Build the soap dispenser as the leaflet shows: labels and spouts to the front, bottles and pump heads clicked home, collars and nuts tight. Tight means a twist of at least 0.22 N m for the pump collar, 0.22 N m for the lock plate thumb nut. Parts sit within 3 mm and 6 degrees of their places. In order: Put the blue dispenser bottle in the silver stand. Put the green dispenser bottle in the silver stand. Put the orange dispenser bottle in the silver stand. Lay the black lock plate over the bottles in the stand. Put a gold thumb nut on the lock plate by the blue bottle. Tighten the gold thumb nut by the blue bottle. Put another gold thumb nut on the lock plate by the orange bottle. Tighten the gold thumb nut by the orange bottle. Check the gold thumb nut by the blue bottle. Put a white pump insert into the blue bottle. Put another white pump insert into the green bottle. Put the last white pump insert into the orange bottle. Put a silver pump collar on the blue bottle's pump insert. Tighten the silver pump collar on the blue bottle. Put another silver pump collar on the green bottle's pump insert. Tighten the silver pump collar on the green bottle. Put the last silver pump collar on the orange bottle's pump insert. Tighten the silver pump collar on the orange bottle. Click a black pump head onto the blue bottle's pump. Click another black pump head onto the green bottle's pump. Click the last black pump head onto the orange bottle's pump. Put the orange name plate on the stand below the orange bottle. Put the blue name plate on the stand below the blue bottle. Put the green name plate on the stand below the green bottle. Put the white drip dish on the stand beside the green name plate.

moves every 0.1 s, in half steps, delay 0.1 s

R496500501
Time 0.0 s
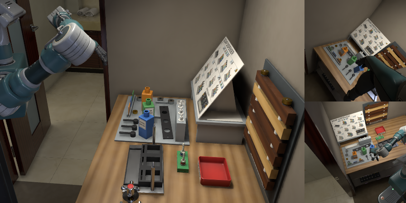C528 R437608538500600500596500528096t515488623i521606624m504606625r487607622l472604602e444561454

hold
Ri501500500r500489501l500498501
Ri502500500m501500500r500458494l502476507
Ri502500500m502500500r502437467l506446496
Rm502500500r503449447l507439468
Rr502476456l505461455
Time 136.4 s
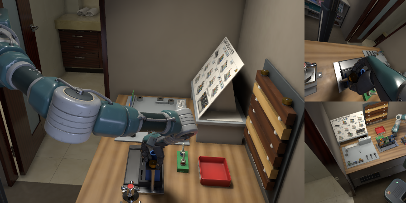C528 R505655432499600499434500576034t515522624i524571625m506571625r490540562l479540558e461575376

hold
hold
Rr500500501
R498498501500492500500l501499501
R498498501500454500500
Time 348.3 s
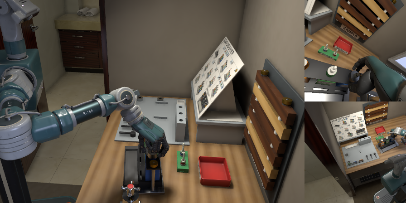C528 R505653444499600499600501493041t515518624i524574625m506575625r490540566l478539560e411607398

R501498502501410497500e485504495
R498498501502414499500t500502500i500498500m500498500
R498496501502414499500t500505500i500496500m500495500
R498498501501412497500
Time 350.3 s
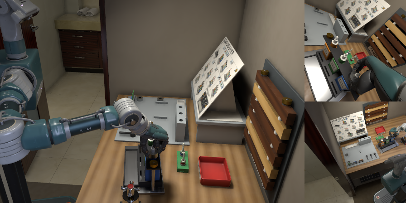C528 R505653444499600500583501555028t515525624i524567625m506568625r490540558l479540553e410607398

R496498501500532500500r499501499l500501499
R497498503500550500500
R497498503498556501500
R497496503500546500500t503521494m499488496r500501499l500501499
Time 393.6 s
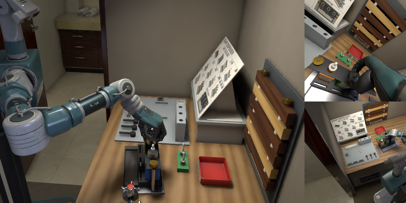C528 R504651462499600501599501484028t516526624i524568626m506569625r490541557l478541551e422605404

R496498501498572501500t499499500r500499501
R494500500498528501500t499498500i500501500m500502500
Rt500498500i500502500m500502500
Rt500495500i499505500m500505500r500500501l501500501
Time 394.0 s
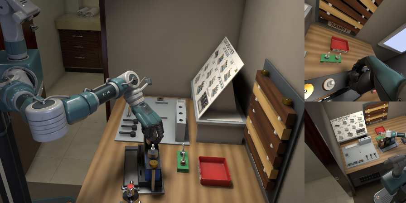C528 R504651462500600500578500437032t515524624i525570626m506571626r490541558l478540552e432601411

R499498503i499506499m500503500r500499504l500500503
Rt500497500i499504499
Ri500501500r500498503l500499502
R497498503500478500500r500500502l500500502
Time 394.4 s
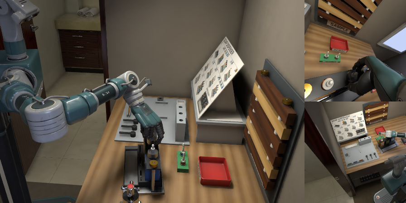C528 R504651462499600500578500437041t515519624i524576625m506575626r490540561l478540555e432601411

R496500501500436500500i500499500r500500502
R497500499500406500500r500500502l500500502e431518447
R497498499501398497500r500500502
R498496501501400497500r500501503l501499503
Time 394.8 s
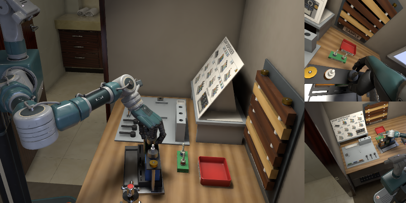C528 R504652462498600500596502473041t515519624i524575625m506575626r491540563l478540557e424603405

R498498501501406497500
R499496503501410497500
R499496503501412497500
R498498501502414499500
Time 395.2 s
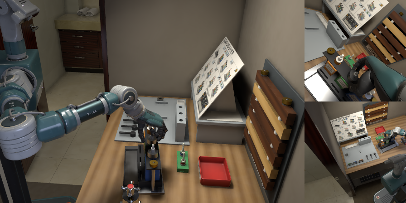C528 R503652462499600499591501542041t515519624i524575625m506575626r491540566l479539560e417607401

R500498500502414499500
R500498500499406498500
R499498503499398498500t500501500i500499500m500498499
R497498503500392500500t500505500i500495500m500494499
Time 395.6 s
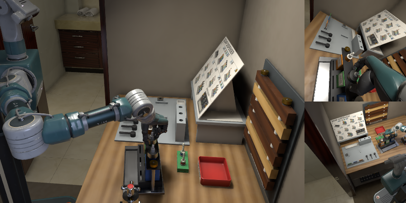C528 R504652461499600499537501593041t515519624i524575625m506575626r491540566l479539560e426608406

R497498503502390499500m500495500
R497498503502424499500t500504500i500495500m500496500
R496500501500468500500t500504500i500495500m500502500
Rt500501500i500499500m500499500
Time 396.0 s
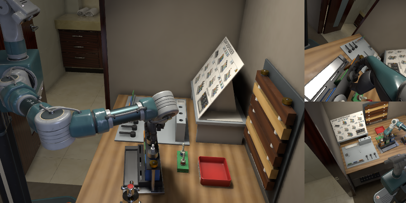C528 R504652462499600501474499597032t515523624i524570625m506570625r491540566l479539560e437608415

R496498500497504499500t501510498i499496499m500495499r499500498l500500498
R498500501497540499500t502518495i499492498m500490497r500500497e474496476
R498500501498582501500t502522494i499489497m500489496l501500497
R496498500500602500500t502520494r500500497
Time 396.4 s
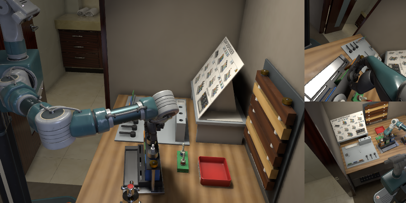C528 R504652462499600499484500599029t515525624i523569625m506570625r490540565l479539558e435608413

R496500501502606499500t502521494i499489497m499488496r500500497l501501497
R496500501502600499500t503520494m499487496
R496498501500594500500i498489497r500500497l500500498e454494475
R496500501500590500500t504520494r500500497l500500498
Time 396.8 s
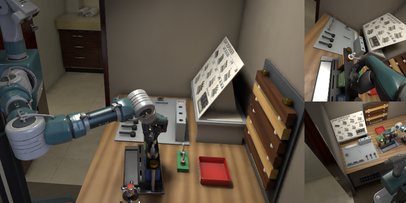C528 R504652462499600500562501578028t514526624i524568625m506570625r490540561l479540555e418608402

R496500501499588498500
R496500501500588500500r500501497l500501498
R496500501500590500500
R496500501500596500500
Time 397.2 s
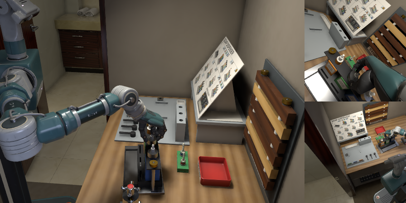C528 R504652462499600500595501532028t515527624i524569625m506570625r491540558l479540553e417608401

R496500501500602500500t502513497i499492499m500491498e551476534
R496500501498608501500t500503500i500498500m500498500r500500501
R496500501498600501500t499499500i500501500m500501500l500500501
R496500501497558499500t499499500m500501500
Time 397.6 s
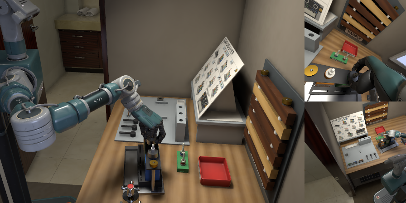C528 R504652462499600501591501459029t516526624i524570626m507570626r491541557l479541552e427603407

Rt499498499i499502499m500502499
R496498500500502500500t500498500i500502500m500502500
R496498501500486500500t500496500i500504500m500504500
R499498503500444500500t500497500i500503500m500502500
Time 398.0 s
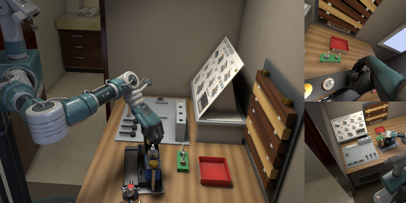C528 R504652462500600500578500437034t515523624i524572625m507573625r491541558l479541553e432602411

R499498503500408500500i500501500r500499501l500499501
R496498500499396498500t500499500r500498503
R496498501501396497500t500499500r500498503l500500502e442514464
R499498503501402497500r499501504l500500502
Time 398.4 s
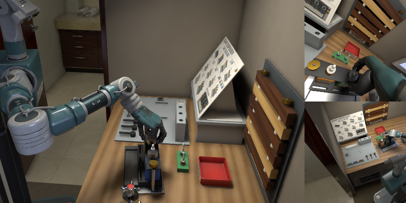C528 R503652462499600500599501488039t515520624i524574625m507575625r491540559l478540554e422606403

R501496502501408497500r499501504
R500498500501412497500l500500502
R500496500501414497500
R498498501502414499500l500500502
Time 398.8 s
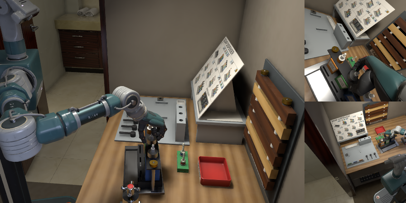C528 R504652462499600500584501555040t515520624i524574625m507575625r490540564l478540556e417608401

R499498503500406500500
R499498503499398498500i500499500m500499500r500500502l501499503
R499498503501392497500t500504501i500495500m500495500l501499502
R497498503502390499500r500500501
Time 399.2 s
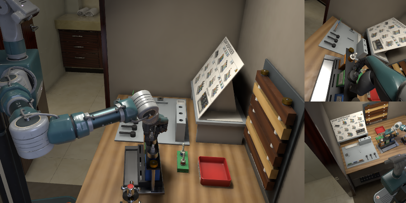C528 R504652462499600499529501596040t515520624i524574625m507575625r490540565l478540558e425609406

R497498503500420500500t500504500i500495500m500495500
R497498503500466500500t500505500i500495500m500501500
R496498500499492498500t500506499i499498500m500498499
R496498500499500498500t501514497i499494499m499494498r500500497l500501498
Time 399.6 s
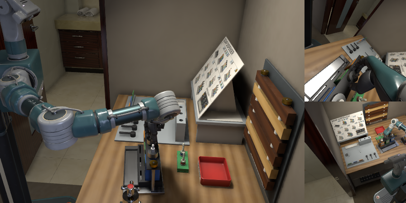C528 R504652462499600501474499596032t515523625i524569626m507570626r490540566l479539559e437609415

R496498501498534501500t502521494i498490497m499489497l501500497
R496500501498580501500t502521494i499489497r500500497l501500497
R496498500500602500500t502519494m500490497r500500497l501500498e425494443
R496498500500606500500t503520494r500500497l500500498
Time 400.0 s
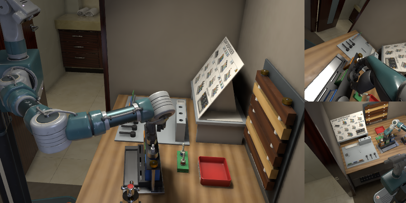C528 R504652462499600500500500600028t514526624i524568625m506569625r490540563l479539557e431610410

R496500501500600500500i498489497m500489496r500500497l500500498
R496500501500594500500r500500497l500500498
R496500501500590500500r500501497l500501498
R496498501500588500500
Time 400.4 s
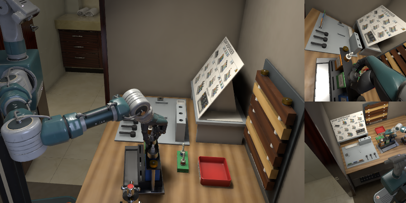C528 R504652462498600500567501574028t514526624i524568625m506570625r490540560l479539554e419609402

R496500501500588500500r500501498l500501498
R496500501500590500500
R497500503498596501500e532486518
R497498503497592499500r500501499l500501499
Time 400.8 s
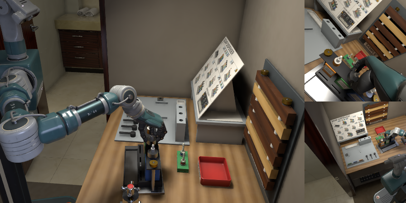C528 R504652462499600501598501518028t515527624i524569625m506570625r490541558l478541552e418609401

R496498501497556499500
R496498501499520498500
Rr500501499
hold
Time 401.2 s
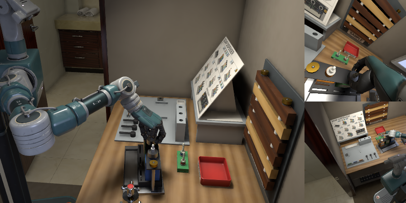C528 R504652462500600500597500475028t515526624i524569625m506569625r490542557l478542551e424606405

R496498501498504501500t502524492i498486495m500488495r499501499
R496498501498526501500t503527491i498485495m500486495
R496498501501546502500t503527490i498484495
R496498501500554500500r500501500e537486529
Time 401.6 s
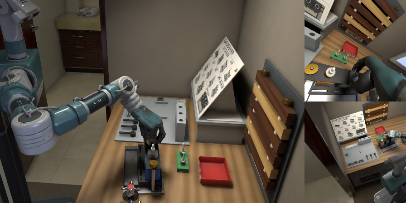C528 R504652462500600500594500467027t515527624i524569625m507569625r490542556l478542551e426606406

R496498501498550501500
R496498501498530501500
R498498501500510500500
hold
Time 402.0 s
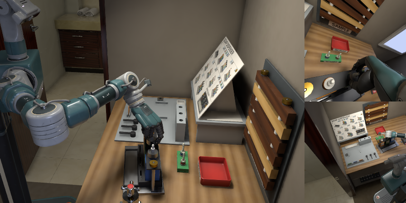C528 R504652462500600500578500438027t515527624i525568625m507569625r490543556l478542551e432604411

hold
Rt502519494i498489497m499490496
Rt500506499i499497499m500497499
Rt500499500i500501500m500501500
Rt500499500i500502500m500502500
Rt500499500i500502500m500502500
R496498501t500498500i500502500m500502500
Rt500494500i500505500m500504500r500499502l500499501
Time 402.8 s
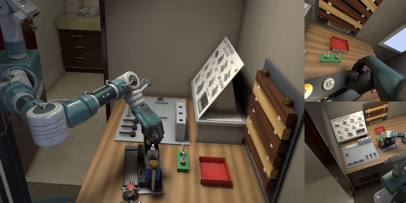C528 R504652462500600500578500438032t516524624i525571625m507571625r490543556l478542551e432604411

Ri499505500m500503500r500498503l500499504
Ri499503500r500498507l501497504
Rt500499500i499500500r500500504l501499505
Rr500500503
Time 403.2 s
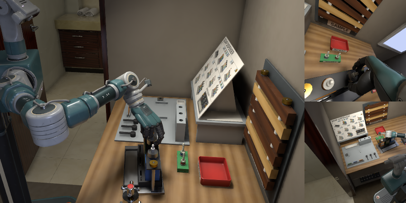C528 R504652462500600500578500438042t515519624i524576625m507575625r490541560l478540554e432604411

Rr500500502l500500503
Rr500500502
Rr500500502l500500502
Rr500500502
Rl501500501
R498498501500490500500r500499501
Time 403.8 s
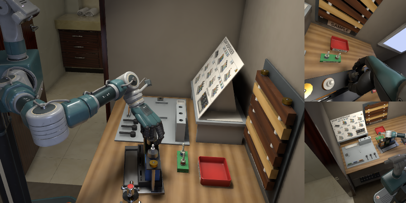C528 R504652462500600500578500438041t515519624i524575625m507575625r490541565l478539559e432604411

R498498501500450500500r500499501
R496500500500410500500
R495498498499396498500
R496496501501396497500e442514464
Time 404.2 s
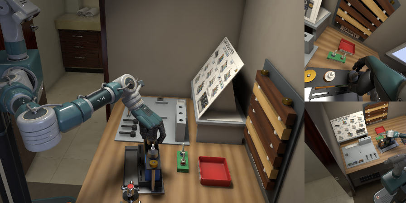C528 R504652462498600500595501468041t515519624i524575625m507575625r490540566l479539560e425606406

R499498503502402499500
R501498502501410497500
R498498501501414497500t500504500i500496500m500496500
R498498501502414499500m500495500
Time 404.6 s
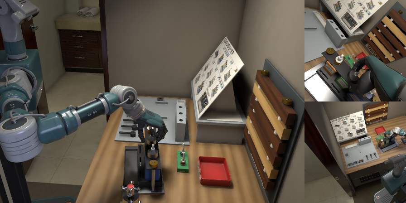C528 R504652462499600500589501546041t515519624i524575625m507575625r490540566l479539560e417609401

R498498501502414499500t499504500i500496500
R499498503501438497500t499504500i500501500m499500500
R497498503501472497500i500501500m500501500e508496505
Rt500504500i500501500
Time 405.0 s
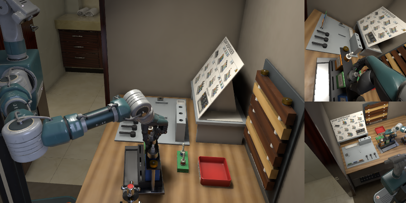C528 R504652462499600500556500583033t515523624i524572625m506571625r490540566l479539560e420610402

Rt500501500i500499500m500498500
Rt501512497i499492499m500492498r500500498l500500498
Rt502519495i499489498m499489497r500500497
R497500503498516501500t501513497i499493499m500493498l501500497
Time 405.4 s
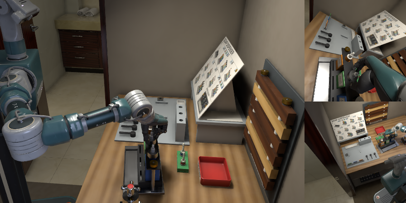C528 R504652462499600501554500584030t515526624i524572625m506571625r490540566l479539559e420609402

R496500501498540501500t501515496i499493499m500492498r500500497
R496498501500554500500t502518494i499491498m500491497r500500497l501501497
R496498501500556500500t503521493i499490497m500489496
R497498503500538500500t504523492i498488497m499487495r500500497l500500498
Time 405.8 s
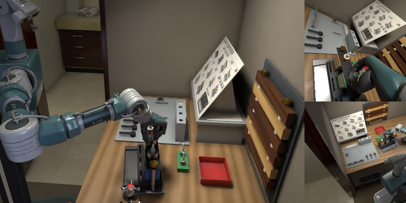C528 R504652462499600500573501569028t514528624i524571625m506570625r490540562l479539556e418609401

R497498503500516500500t504523492l500500498
Rr500501497l500500498
Rt504526491i498487497m500486495l500501498
Rt504527490r500501498
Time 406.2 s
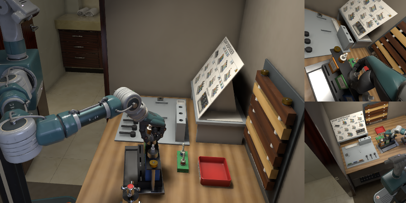C528 R504652462499600500583501555027t514528624i523570625m505570625r490541558l479540553e417609400

R498500501500518500500i499486496r500501498l500501499
R498500501500540500500l500501499
R497500503500552500500r499501499
R497500503500556500500
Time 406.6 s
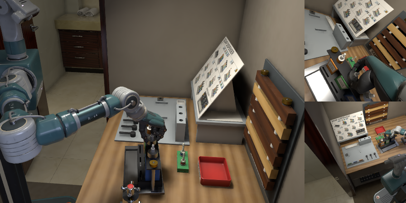C528 R504652462499600500590501543027t514528624i524570625m506570625r490542556l478541551e416609400

R498498501500540500500
R498498501500518500500t508527490i497488497m499485494r500501500
Re501492502
Rt511527490
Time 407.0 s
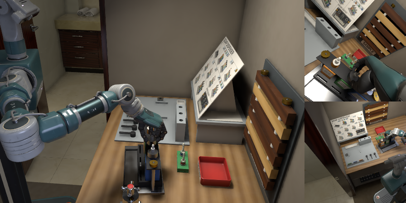C528 R504652462499600501599500516026t510529623i525569625m506571625r490542556l478542551e418608401

hold
R498500501
R498500501500518500500
R498500501498540501500
